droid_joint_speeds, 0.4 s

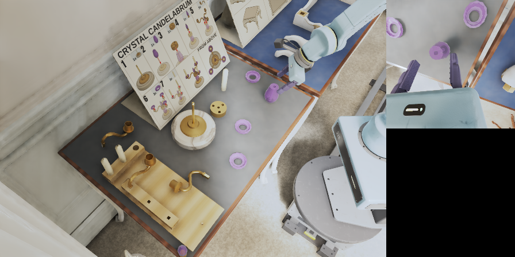R joints 77 18 47 141 28 -2 128, 404 -197 102, 50 -8 -86, -17 -99 0, 66. Torso joints 425. Camera 708 526 878, 0 -55 -84, -100 1 -1

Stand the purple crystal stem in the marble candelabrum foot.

[-0.21, 0.33, -0.13, 0.03, 0.10, -0.41, 0.05, 0.08, 0.000]
